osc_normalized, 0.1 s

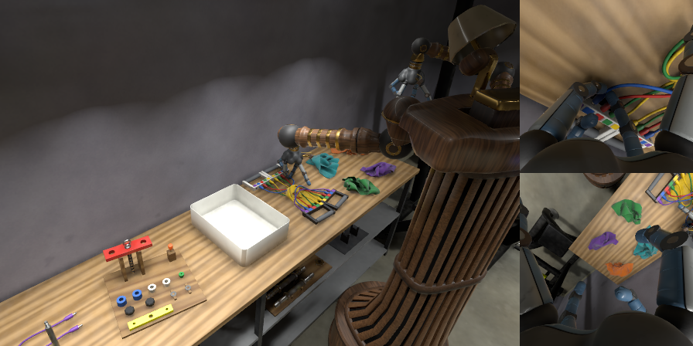R 570 -152 526, 0 0 -100, 88 47 0, 163, tips 0 -148 155, 79 1 179, 0 35 132, -80 0 179. L 738 379 20, -2 5 -100, -88 -48 -1, 163, tips 0 149 155, 11 0 179, 0 -34 132, -11 0 179. Base. Camera -899 1087 1170, 80 -25 -54, -27 -96 5

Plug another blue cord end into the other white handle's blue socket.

[-0.002, 0.000, 0.001, 0.000, 0.000, 0.000, -0.67, 0.000, 0.000, 0.000, 0.000, 0.000, 0.000, 0.000, 0.000, 0.000, 0.000, 0.000, 0.000, 0.010, 0.006, -0.003, 0.009, 0.005, 0.000, -0.67, 0.000, 0.000, 0.000, 0.000, 0.000, 0.000, 0.000, 0.000, 0.000, 0.000, 0.000, 0.000, 0.000, 0.000, 0.000]
